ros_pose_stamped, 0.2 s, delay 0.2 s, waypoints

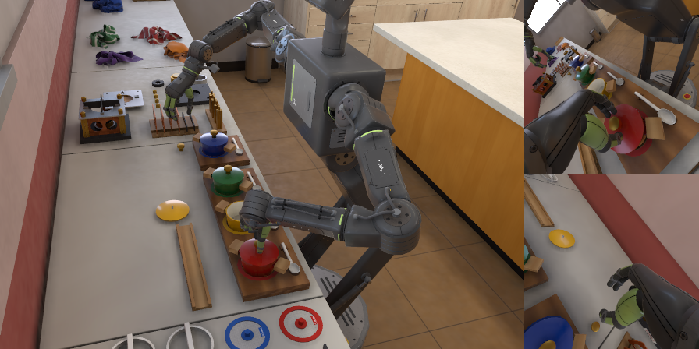R 384 -362 193, -2 1 -100, 91 41 -1, 46, tips 15 17 124, 24 77 125, 6 78 125, -10 40 66, -22 39 60. L 289 246 109, 1 1 -100, 30 96 1, 36, tips 15 -21 124, 24 -72 125, 6 -73 125, -10 -42 57, -22 -40 53. Base. Camera 599 1097 936, -28 -78 -56, -95 31 4
right_pose: {position: {x: 0.3838, y: -0.3619, z: 0.1925}, orientation: {x: -0.542, y: -0.840, z: 0.002, w: 0.009}}
right_gripper: {position: 0.0457}
right_thumb: {thumb_x: 0.0147, thumb_y: 0.0166, thumb_z: 0.1242}
right_index: {index_x: 0.0235, index_y: 0.0770, index_z: 0.1251}
right_middle: {middle_x: 0.0060, middle_y: 0.0776, middle_z: 0.1254}
right_ring: {ring_x: -0.0101, ring_y: 0.0403, ring_z: 0.0657}
right_little: {little_x: -0.0216, little_y: 0.0387, little_z: 0.0596}
left_pose: {position: {x: 0.2895, y: 0.2458, z: 0.1088}, orientation: {x: 0.150, y: 0.989, z: 0.003, w: 0.003}}
left_gripper: {position: 0.0362}
left_thumb: {thumb_x: 0.0152, thumb_y: -0.0215, thumb_z: 0.1243}
left_index: {index_x: 0.0240, index_y: -0.0719, index_z: 0.1251}
left_middle: {middle_x: 0.0062, middle_y: -0.0733, middle_z: 0.1252}
left_ring: {ring_x: -0.0100, ring_y: -0.0421, ring_z: 0.0570}
left_little: {little_x: -0.0220, little_y: -0.0404, little_z: 0.0527}
base: {forward: 0.0000, left: 0.0000, turn_left: 0.000}

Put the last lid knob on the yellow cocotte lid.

right_pose: {position: {x: 0.3845, y: -0.3793, z: 0.1725}, orientation: {x: -0.436, y: -0.900, z: 0.000, w: 0.006}}
right_gripper: {position: 0.0460}
right_thumb: {thumb_x: 0.0148, thumb_y: 0.0164, thumb_z: 0.1242}
right_index: {index_x: 0.0235, index_y: 0.0772, index_z: 0.1251}
right_middle: {middle_x: 0.0060, middle_y: 0.0777, middle_z: 0.1254}
right_ring: {ring_x: -0.0103, ring_y: 0.0412, ring_z: 0.0650}
right_little: {little_x: -0.0213, little_y: 0.0387, little_z: 0.0596}
left_pose: {position: {x: 0.2919, y: 0.2478, z: 0.1251}, orientation: {x: 0.150, y: 0.989, z: 0.003, w: 0.002}}
left_gripper: {position: 0.0423}
left_thumb: {thumb_x: 0.0151, thumb_y: -0.0180, thumb_z: 0.1243}
left_index: {index_x: 0.0239, index_y: -0.0758, index_z: 0.1250}
left_middle: {middle_x: 0.0062, middle_y: -0.0756, middle_z: 0.1252}
left_ring: {ring_x: -0.0100, ring_y: -0.0411, ring_z: 0.0610}
left_little: {little_x: -0.0210, little_y: -0.0395, little_z: 0.0587}
base: {forward: -0.0001, left: 0.0000, turn_left: 0.000}
